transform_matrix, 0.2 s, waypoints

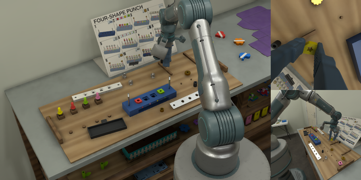R 586 -282 80, -6 9 -99, -59 80 11, 25. Base. Camera -482 761 1174, 60 -47 -65, -64 -77 -4
matrix: -0.803 -0.593 -0.061 0.586 -0.597 0.798 0.086 -0.282 -0.002 0.105 -0.994 0.080; gripper: 0.025
base: 0.000 0.000 0.000

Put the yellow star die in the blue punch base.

matrix: -0.983 -0.185 -0.019 0.570 -0.186 0.976 0.114 -0.250 -0.002 0.116 -0.993 0.086; gripper: 0.000
